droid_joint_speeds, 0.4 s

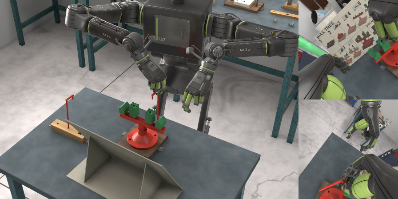R joints 109 27 -99 106 103 -48 6, 421 40 241, -1 0 -100, 30 95 0, 2, tips 15 37 125, 24 54 126, 7 54 126, -10 42 58, -22 41 52. L joints 110 62 -100 123 77 -65 45, 456 201 239, 0 1 -100, -94 34 0, 63, tips 15 -8 125, 24 -86 125, 6 -85 126, -10 -40 66, -21 -39 60. Torso joints 468. Base. Camera 1808 512 1327, -74 -27 -61, -34 94 -1

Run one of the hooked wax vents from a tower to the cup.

[-0.26, -0.13, 0.12, -0.46, 0.20, -0.12, -0.64, 1.00, 0.000, 0.000, 0.000, 0.000, 0.000, 0.000, 0.000, 0.000, 0.000, 0.000, 0.000, 0.000, 0.000, 0.000, 0.000, 0.00, 0.00, 0.00, 0.00, 0.00, 0.00, 0.00, 0.35, 0.000, 0.000, 0.000, 0.000, 0.000, 0.000, 0.000, 0.000, 0.000, 0.000, 0.000, 0.000, 0.000, 0.000, 0.000, 0.000, 0.000, 0.000, 0.000]
